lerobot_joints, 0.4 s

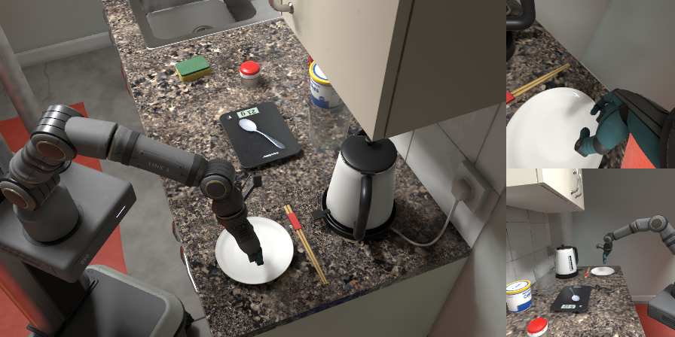R joints -2 30 11 82 -23 52 67, 577 84 64, -12 28 -95, 73 -62 -28, 16, tips 14 19 90, 14 58 91, 5 37 62. Torso joints 532. Camera 873 -454 1055, -30 58 -76, 91 42 -4
{"j1.pos": -2.5, "j2.pos": 30.3, "j3.pos": 11.4, "j4.pos": 81.6, "j5.pos": -23.0, "j6.pos": 52.1, "j7.pos": 67.1, "grip.pos": 20, "thumb_x.pos": 13.6, "thumb_y.pos": 18.7, "thumb_z.pos": 90.1, "index_x.pos": 14.2, "index_y.pos": 58.4, "index_z.pos": 91.0, "middle_x.pos": 5.0, "middle_y.pos": 36.8, "middle_z.pos": 61.9, "t1.pos": 531.5}

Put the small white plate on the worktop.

{"j1.pos": -4.3, "j2.pos": 31.4, "j3.pos": 16.3, "j4.pos": 83.0, "j5.pos": -35.3, "j6.pos": 43.9, "j7.pos": 51.4, "grip.pos": 20, "thumb_x.pos": 13.5, "thumb_y.pos": 19.3, "thumb_z.pos": 90.4, "index_x.pos": 13.7, "index_y.pos": 59.6, "index_z.pos": 91.5, "middle_x.pos": 5.0, "middle_y.pos": 36.8, "middle_z.pos": 62.7, "t1.pos": 532.2}
